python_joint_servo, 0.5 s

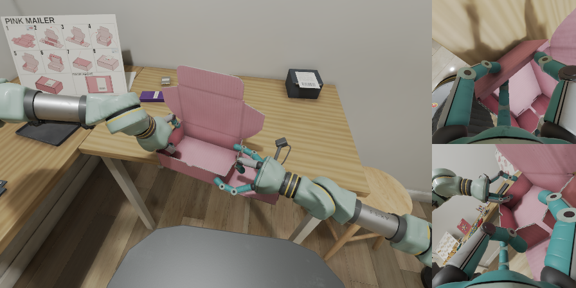R joints 42 43 -73 117 -132 1 -7, 443 30 892, 35 94 -3, 15 -9 -98, 90, tips 0 27 97, 64 32 146, -52 30 146. L joints 95 52 -110 123 -143 71 49, 510 212 851, 46 -12 -88, 86 -20 47, 41, tips 0 63 145, 18 -5 145, -3 -1 144. Torso joints 304. Base. Head 8 48. Camera 100 11 1337, 66 9 -74, 14 -99 0
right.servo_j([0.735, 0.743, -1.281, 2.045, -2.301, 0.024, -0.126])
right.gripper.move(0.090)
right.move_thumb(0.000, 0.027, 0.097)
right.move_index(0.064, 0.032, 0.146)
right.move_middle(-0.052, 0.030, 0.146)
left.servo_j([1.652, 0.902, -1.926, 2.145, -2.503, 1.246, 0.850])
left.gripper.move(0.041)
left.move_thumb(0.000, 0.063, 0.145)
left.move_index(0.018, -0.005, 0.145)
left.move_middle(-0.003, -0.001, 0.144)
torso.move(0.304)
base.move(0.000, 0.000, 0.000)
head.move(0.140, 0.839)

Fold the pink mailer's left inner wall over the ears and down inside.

right.servo_j([0.752, 0.743, -1.311, 2.024, -2.275, 0.003, -0.101])
right.gripper.move(0.095)
right.move_thumb(0.000, 0.027, 0.098)
right.move_index(0.064, 0.046, 0.145)
left.servo_j([1.654, 0.841, -1.939, 2.028, -2.344, 1.257, 0.739])
left.gripper.move(0.033)
left.move_thumb(0.000, 0.069, 0.148)
left.move_index(0.011, -0.003, 0.142)
left.move_middle(-0.001, -0.001, 0.139)
base.move(0.000, 0.000, 0.001)
